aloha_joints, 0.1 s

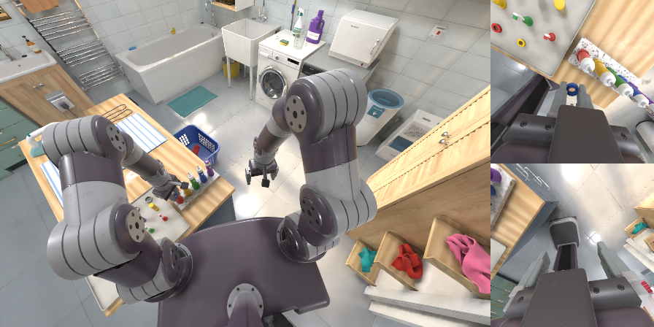R joints -10 6 25 127 0 22 10, 318 -145 271, 0 0 -100, 0 -100 0, 94. L joints 8 15 44 106 -2 15 52, 354 234 187, -1 1 -100, 85 -53 -1, 22. Torso joints 893. Base. Camera 10 -14 896, 53 -11 -84, -21 -98 0
[0.147, 0.262, 0.761, 1.855, -0.033, 0.270, 0.903, 0.24, -0.168, 0.102, 0.441, 2.215, -0.003, 0.386, 0.171, 1.00, 0.893, 0.000, 0.000, 0.000]

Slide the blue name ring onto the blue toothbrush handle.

[0.036, 0.306, 0.674, 1.753, 0.000, 0.415, 0.982, 0.20, -0.167, 0.102, 0.441, 2.215, 0.000, 0.385, 0.167, 1.00, 0.893, 0.000, 0.000, -0.001]
